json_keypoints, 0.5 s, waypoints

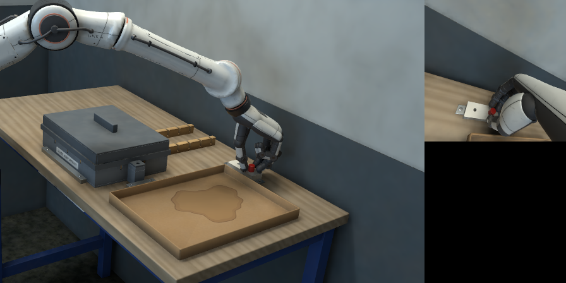R 885 -135 39, 2 7 -100, 99 -14 1, 18, tips 21 47 177, 33 86 178, 9 87 177, -14 58 94, -30 55 84. Base. Camera 9 -1335 690, 49 79 -38, 87 -48 12
{"arm": {"points": [882.8, -143.1, 159.0, 866.1, -131.8, 39.2, 903.9, -137.3, 39.5], "thumb": [21.4, 46.9, 176.6], "index": [33.4, 86.2, 178.0], "middle": [8.9, 86.7, 177.4], "ring": [-13.7, 57.6, 93.9], "little": [-30.0, 55.4, 84.4]}, "base": [0.0, 0.0, 0.000]}

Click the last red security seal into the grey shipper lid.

{"arm": {"points": [882.8, -143.2, 159.0, 870.0, -132.4, 39.2, 899.9, -136.8, 39.4], "thumb": [21.4, 48.7, 176.8], "index": [33.7, 82.4, 177.5], "middle": [8.9, 78.2, 178.1], "ring": [-13.8, 57.6, 94.1], "little": [-29.6, 55.5, 84.3]}, "base": [0.0, 0.1, 0.000]}
